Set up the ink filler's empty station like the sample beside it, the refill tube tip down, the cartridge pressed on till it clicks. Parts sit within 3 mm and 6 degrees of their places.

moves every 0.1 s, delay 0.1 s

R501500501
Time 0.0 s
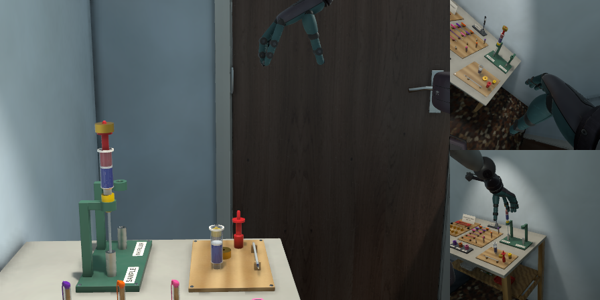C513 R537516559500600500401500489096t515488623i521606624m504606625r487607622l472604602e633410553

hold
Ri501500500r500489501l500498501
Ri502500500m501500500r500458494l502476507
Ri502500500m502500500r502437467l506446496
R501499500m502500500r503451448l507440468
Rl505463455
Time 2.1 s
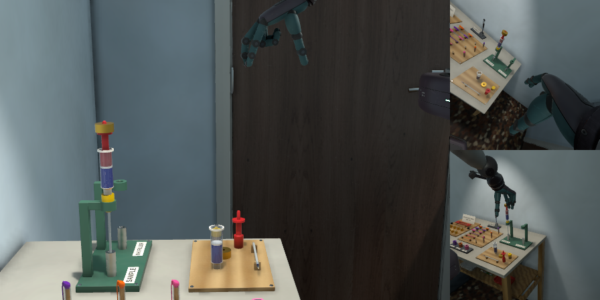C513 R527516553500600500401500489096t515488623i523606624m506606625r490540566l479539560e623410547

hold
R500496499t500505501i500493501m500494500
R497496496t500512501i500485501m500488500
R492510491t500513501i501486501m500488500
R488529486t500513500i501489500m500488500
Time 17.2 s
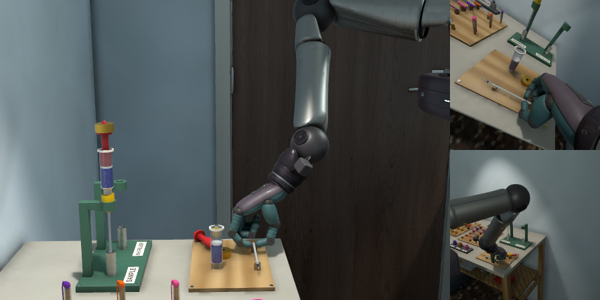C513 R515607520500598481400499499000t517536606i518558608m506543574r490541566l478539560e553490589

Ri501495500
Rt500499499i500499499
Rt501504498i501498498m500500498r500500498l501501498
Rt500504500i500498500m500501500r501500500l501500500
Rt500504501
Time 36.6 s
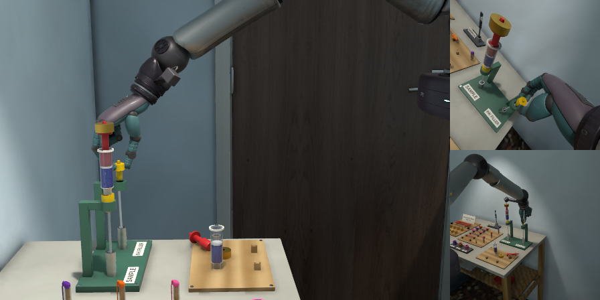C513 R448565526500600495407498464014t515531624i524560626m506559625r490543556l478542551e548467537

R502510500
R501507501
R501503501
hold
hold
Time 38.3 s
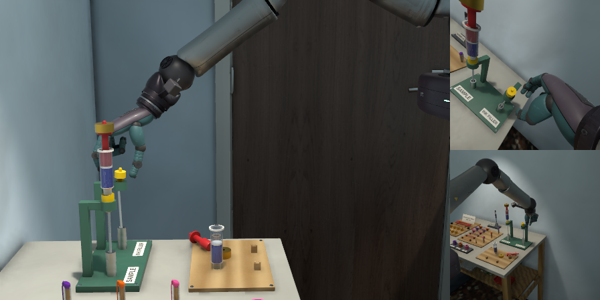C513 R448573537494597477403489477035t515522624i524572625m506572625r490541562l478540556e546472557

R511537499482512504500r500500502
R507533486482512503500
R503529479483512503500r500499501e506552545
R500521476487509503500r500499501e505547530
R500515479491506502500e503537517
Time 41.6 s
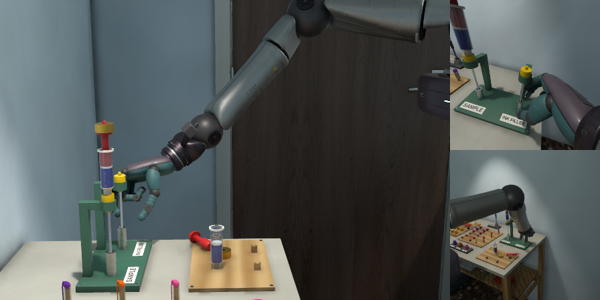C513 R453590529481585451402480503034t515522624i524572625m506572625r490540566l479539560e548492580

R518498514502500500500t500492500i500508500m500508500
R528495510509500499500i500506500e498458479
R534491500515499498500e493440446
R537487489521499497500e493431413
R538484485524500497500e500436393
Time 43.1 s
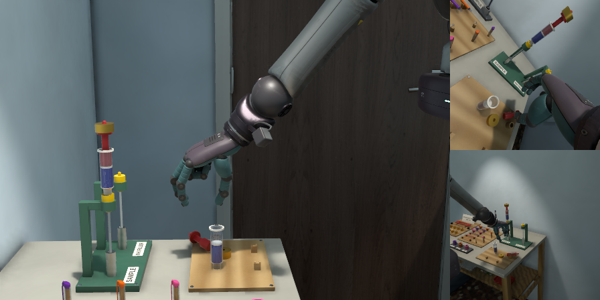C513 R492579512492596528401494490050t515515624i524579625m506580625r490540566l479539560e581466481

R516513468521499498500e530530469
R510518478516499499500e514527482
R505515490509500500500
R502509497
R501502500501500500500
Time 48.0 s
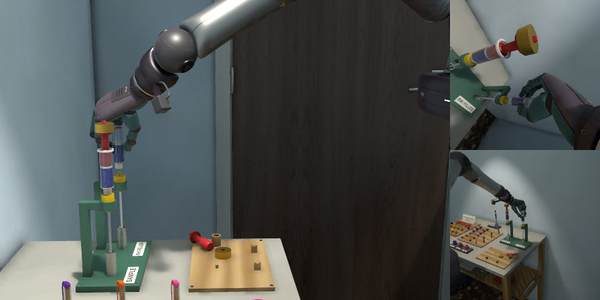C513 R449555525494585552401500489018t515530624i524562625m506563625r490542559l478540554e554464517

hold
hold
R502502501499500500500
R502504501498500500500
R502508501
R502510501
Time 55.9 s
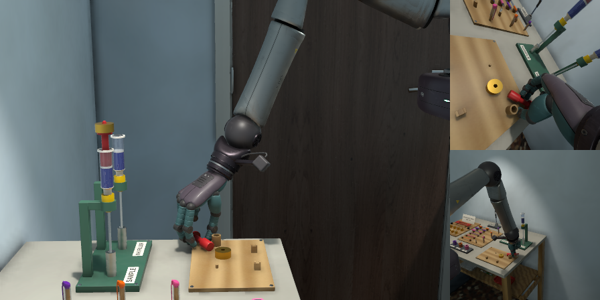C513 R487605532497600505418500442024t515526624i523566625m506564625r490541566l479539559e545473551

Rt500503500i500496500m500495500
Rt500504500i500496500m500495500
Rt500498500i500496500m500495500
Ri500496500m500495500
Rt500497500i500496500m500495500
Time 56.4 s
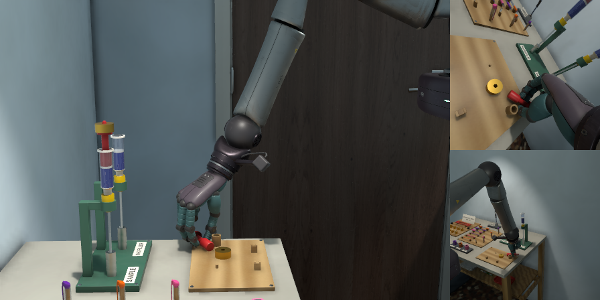C513 R487605532496600505418500442016t515527624i523559625m506556625r490541566l479539559e545473551

Ri500496500m500495500
Ri500496500m500496500
Ri500495500
Ri500495500
Rt500503500i500500499m500499499
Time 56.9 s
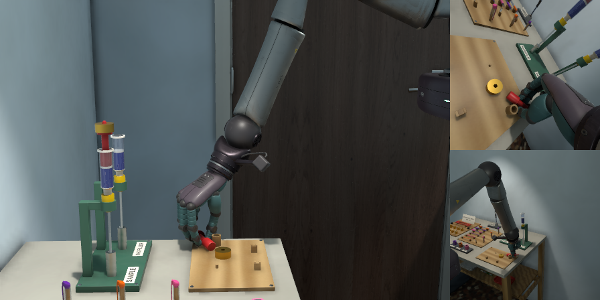C513 R487605532496600505418500442011t515526624i523553626m506551626r490541566l479539559e545473551

Rt500507499i500500499m500497498r500500498l500500499
Rm500498499r500500497l500500498
Ri500498500m500497499l500500497
Rr500500497
Rt500505499i499497499m500496498r500500497l500501498
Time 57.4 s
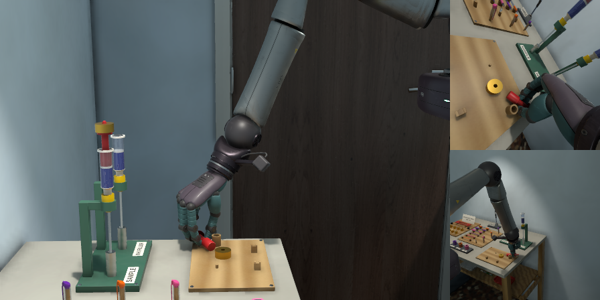C513 R487605532497600505418500442009t515528624i524553625m506551626r490540563l479539557e545473551

Rl500501498
Rt500506499r499501498
R501493500501500501500l500501498
R502482499504500503500r500501498e505483474
R501469498509500506500m499496498e511472448
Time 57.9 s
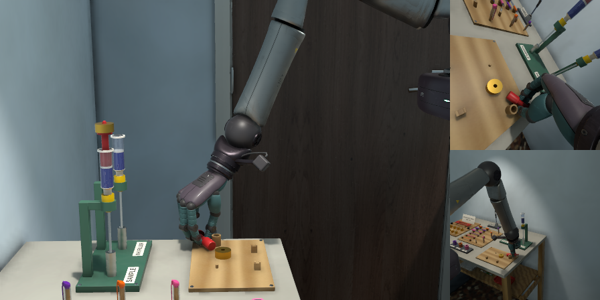C513 R487603532496600506418500442009t515528624i523553625m507551625r490541560l478541554e546471549

R498458496515500509500e520468422
R494453495519500511500t500507498m499495498e528472410
R490451495520500512500t500508498r500501499l500500499e536481405
R487452496521500513500e539493410
R484453496521499513500e542504415
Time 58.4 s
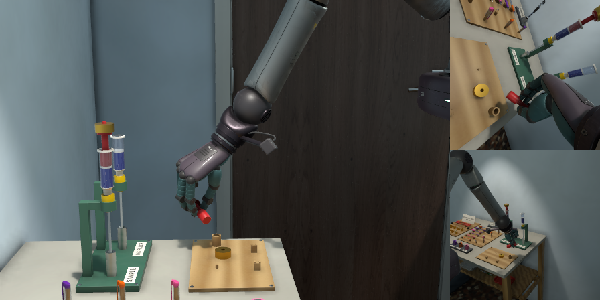C513 R485587531483595527418502442008t515528624i523553625m506550625r490542558l478541553e554461521

R481455495521499513500e543515422
R479457495521499513500e542525429
R478460495521500513500e540533437
R477461494521500514500e538541444
R477463494521500513500e534548452
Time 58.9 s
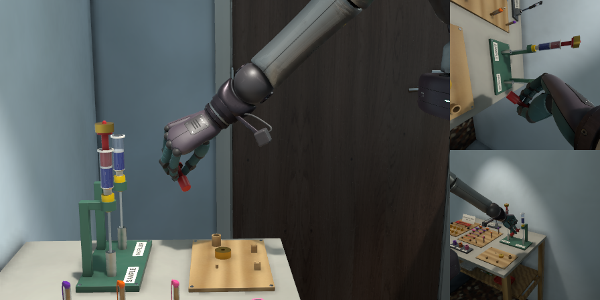C513 R474566530465575556418504442008t515528624i523553625m506550626r490543558l478541553e574470485

R476463494520499513500e531551460
R476464494520499513500e527554468
R476465494520499514500e522554476
R477466493521500514500e517553483
R477467493521500513500e511548490
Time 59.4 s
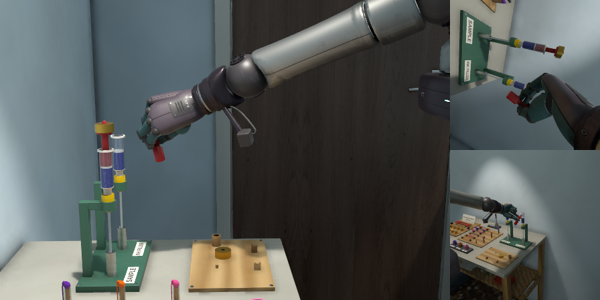C513 R463550527453548574418506443008t515528624i523553625m506550626r490543558l478541553e585491471

R476468494521499513500e508545495
R476470494520499513500
R475473495520499513500
R474478496519500512500
R477489497516500511500
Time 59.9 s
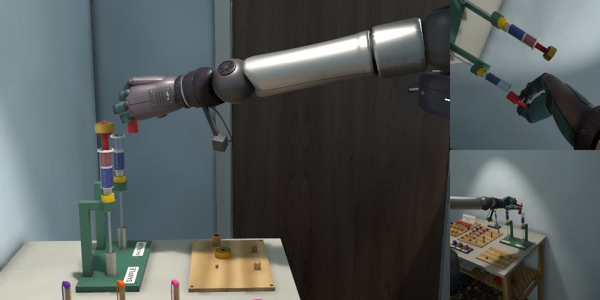C513 R452537525446515583417508445008t515528624i523553625m506550626r490543558l478541553e585506471

R485503498512499508500
R493511499508499505500
R498509500
hold
hold
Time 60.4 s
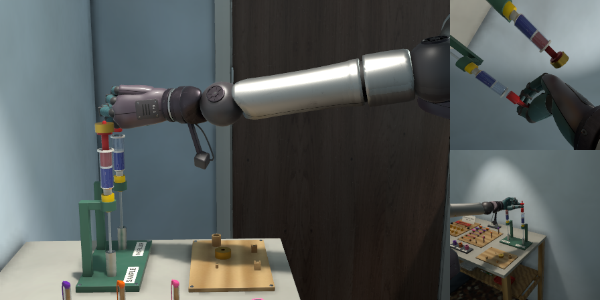C513 R448538524445501584417508445008t515528624i523553625m506550626r490543558l478541553e583516474

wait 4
R501499502
hold
hold
R502502502501500499500
R502505502503500498500
R501511502
R501515502
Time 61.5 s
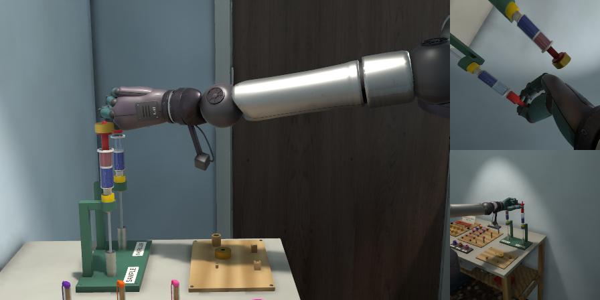C513 R448539524445500584417510445008t515528624i523553625m506550626r490543558l478541553e583516475

R501518502e499513504
R501516502e499513504
R501511501e499509503
Rt499507498i500499499r499500499e500502501
hold
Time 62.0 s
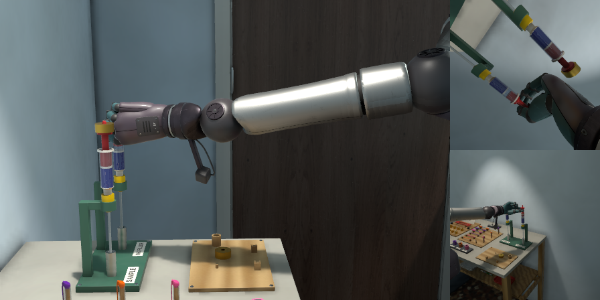C513 R448546524445499584417511446008t515528624i523553625m506550626r490543558l478541553e583521476

hold
hold
R501498501t499505499i500499500m500496498
R501497501t500502500m500499499
Rt500499500i500501500m500501500
Rt500497500i500504500m500503500
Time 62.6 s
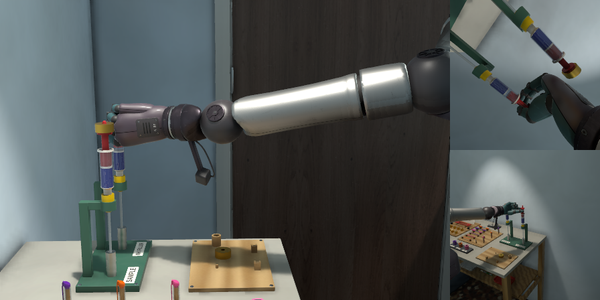C513 R448546524445499584417511446010t515528624i523553625m506551626r489542557l478541552e583520476

Rt500495500i500506500m500505500
Rt500486500i500519501m499525500r500498503l501499502
Rt500491500m500522500r501498504l501498503
Rt500498500i500512500m500514499r501498504l501499505
Rr500498503
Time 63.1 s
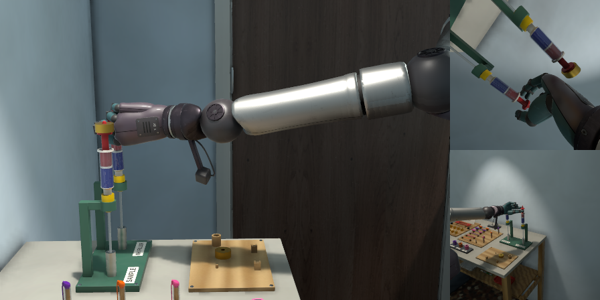C513 R448546524445499584417511446041t515516624i523572625m506573626r490540561l479539555e583520476

Ri500502500r500499503l500500503
hold
R504497499t500495500i500506500m500506500r500500502l500500502
R512492493498500499500r500501501
R521490487495501498500r500501501
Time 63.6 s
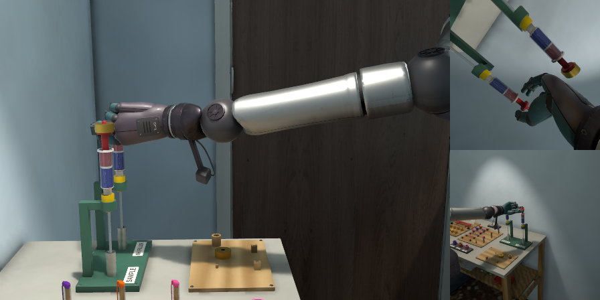C513 R449545524445500584417511446048t515516624i523578625m506579625r490539565l478539559e584519475

R528495486489502495500r500501501
R531505488484502492500
R530514492481502490500
R529520495480502489500
R528523498479503489500
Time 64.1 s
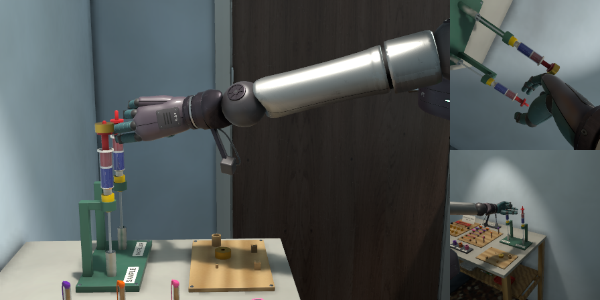C513 R460547519448520583417509445051t515514624i524580625m506580625r490540566l478539560e590508469

R527525499479503489500
R525525501479503489500
R524526502479503489500e493466505
R524526502479503489500e491467507
R524527502480503490500e487469510
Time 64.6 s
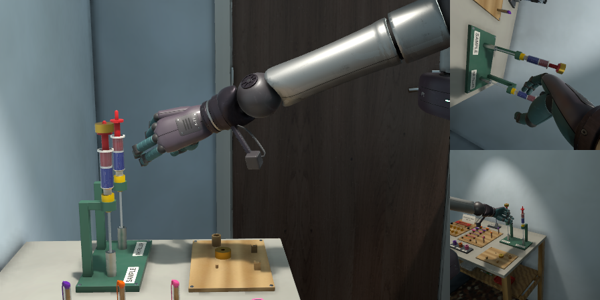C513 R472561518458555572416505447051t515514624i524580625m506580625r490540566l478539560e590490468

R524527502480503490500e485471512
R524527503479503490500
R523527503479502489500
R523527503479502489500
R523528503479502489500
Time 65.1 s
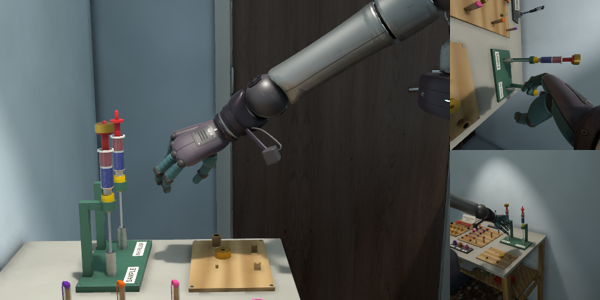C513 R482574517470580553414502449051t515514624i524580625m506580625r490540566l478539560e584480474

R523528503479503489500
R523528503479503489500
R523528503479503489500
R523529504479503490500e471495526
R522530504479502490500
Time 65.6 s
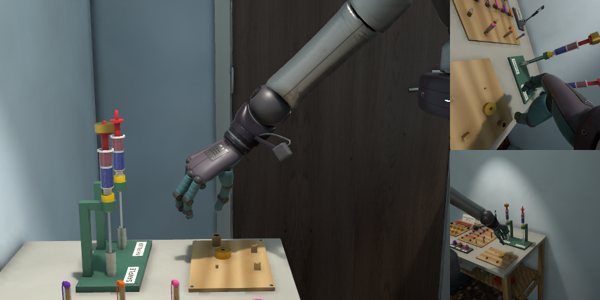C513 R492587517486595527412501452051t515514624i524580625m506580625r490540566l478539560e573475483

R521531504480502490500
R518531504481502490500
R513528503485502492500
R508523503489502494500
R505514502
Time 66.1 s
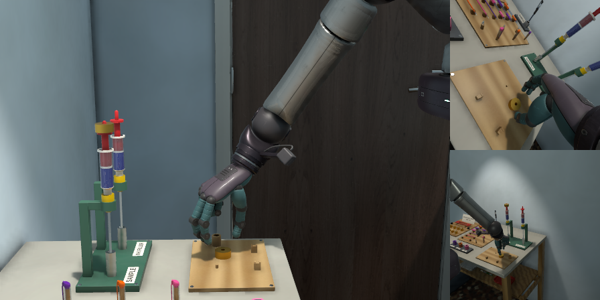C513 R499600517499600502411500454051t515514624i524580625m506580625r490540566l478539560e562479493

hold
hold
hold
R499505501t500504500i500497500m500497500
R499510501500499501500t500505500i500495500m500495500
R499512501t500505500
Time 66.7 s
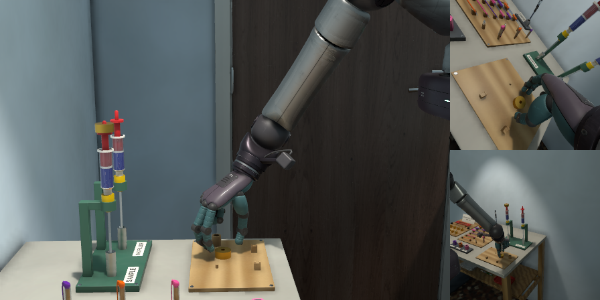C513 R500602517500600500411500455048t515516624i523578625m506578625r490540566l478539560e560482495

R500509501t500504500i500496500m500496500
R501505501t500504500i500496500m500496500
Rt500504500i500496500m500496500
Rt500504500i500496500m500496500
Rt500504500i500496500m500496500
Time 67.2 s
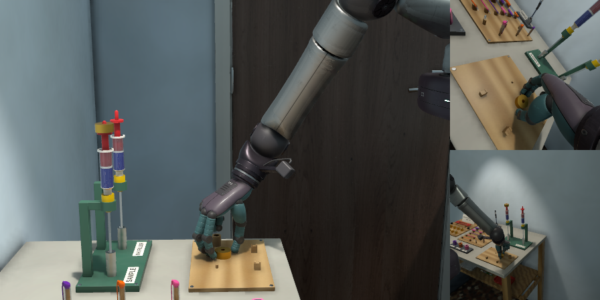C513 R499606517499600500411500454034t515522624i523571625m506571625r490540566l478539560e560485494

Rt500504500i500496500m500496500
Rt500504500i500496500m500496500
Rt499500500i500496500m500496500
Rt500499500i500501500m500496500
Rt500507498i500498499m500499499
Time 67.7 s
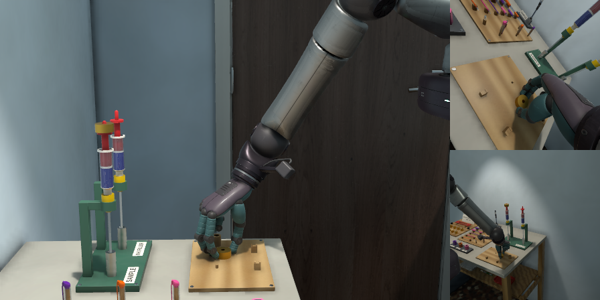C513 R499606517499600500411500454027t515524625i524567626m506566625r490540566l478539560e560485494

Rt502516496i499495498m500497498r500500498l500500498
R500500500t502518496i499493499m500495498r500500497l501500497
Rt501515496i499492498
Rm500493498r500500497l501501497
Rr500500497
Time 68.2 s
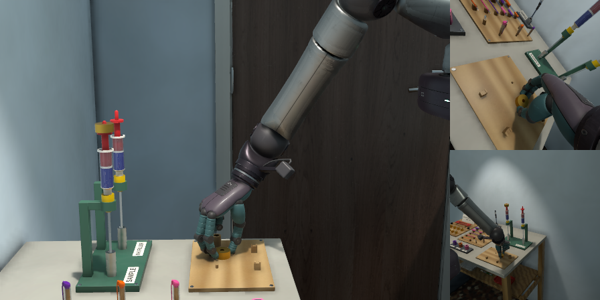C513 R499606517499600500411500454024t515528624i524567625m506566625r490540563l479539557e560485494

Rt502515496l500500498
Rt502516495i499492498r500500497l500500498
R501492501t502517495l500500498
R501478501i499491498m499493497r500501497l500501498
R499460501t502517495m499492497l500501498
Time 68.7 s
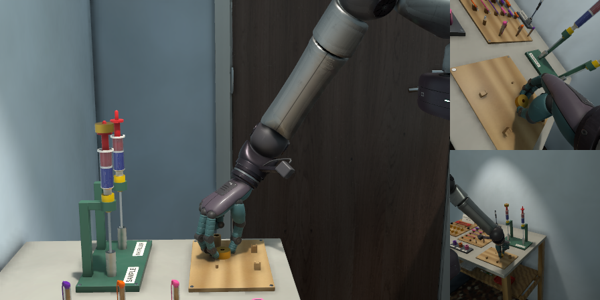C513 R499604517499600500411500454024t515528624i524567625m506566625r491540558l479540553e560483494

R496445502
R491437503t502519495i498490497r499501499l500501499
R485434505t502520494i498489497m500491497l500501499
R478436506r499501499
R471438507499501500500r500502499
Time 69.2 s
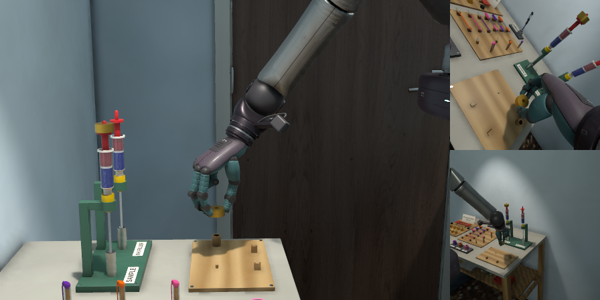C513 R494579518499600500411499454024t515528624i524567625m506566625r490542556l478542551e565462498

R466442507
R461445508e502482514
R458447509e499491511
R456448509
R455449509
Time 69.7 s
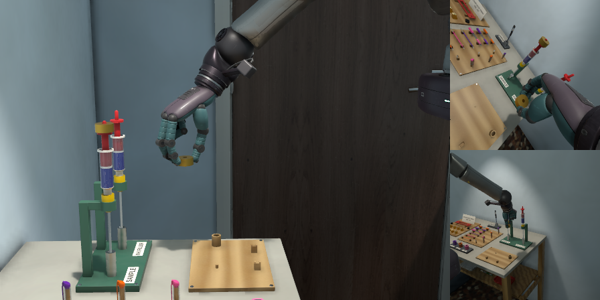C513 R478555521499600499411499455024t515528624i524567625m506566625r490543556l478542551e566454505

R455449510
R455450509
R455450510500501500500e483513514
R456456509
R460465508
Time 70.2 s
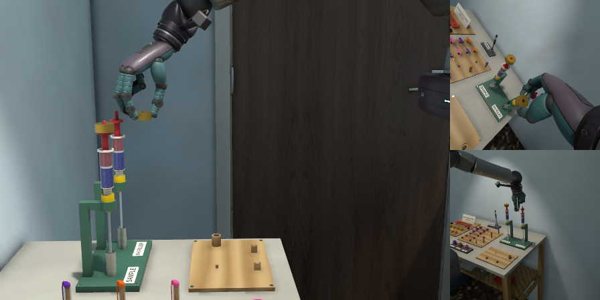C513 R458534524500600500411500455024t515528624i524567625m506566625r490543556l478542551e560457511

R468480507
R479498505
R490508503
R497508501
R500503501
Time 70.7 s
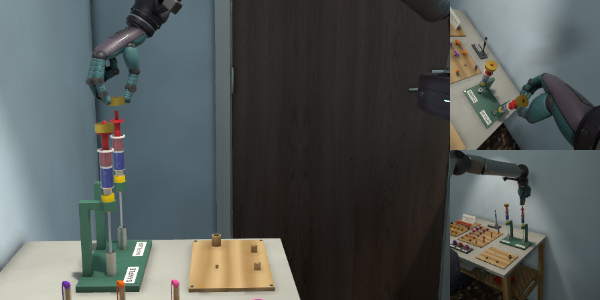C513 R449532526500600500410500455024t515528624i524567625m506566625r490543556l478542551e555463516

hold
hold
R501501501499500501500
R502504502499500502500
R502509502
R502512502
